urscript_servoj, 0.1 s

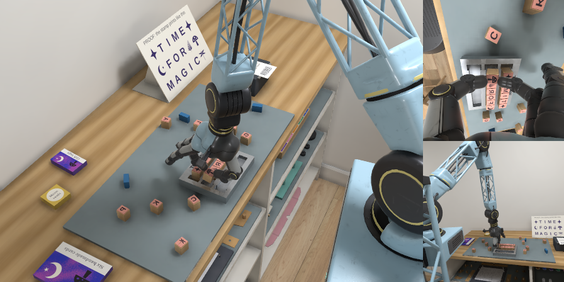R joints 33 42 5 132 18 -5 -40, 515 -239 69, 18 -7 -98, 97 -13 19, 18, tips 0 -24 158, 30 105 171, 0 18 160, -30 109 169. Torso joints 662. Base. Camera 199 599 996, 26 -69 -67, -94 -35 0
servoj([0.5795, 0.7359, 0.0888, 2.2983, 0.3176, -0.0913, -0.6981])
rq_move(224)
set_thumb([0.000, -0.024, 0.158])
set_index([0.030, 0.105, 0.171])
set_middle([0.000, 0.018, 0.160])
set_ring([-0.030, 0.109, 0.169])
set_torso([0.662])
set_base([0.000, 0.000, 0.0000])

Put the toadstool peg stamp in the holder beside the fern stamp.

servoj([0.5560, 0.7431, 0.0642, 2.2793, 0.3291, -0.0541, -0.6932])
rq_move(249)
set_thumb([0.000, -0.021, 0.157])
set_middle([0.000, 0.014, 0.158])
set_ring([-0.030, 0.114, 0.165])
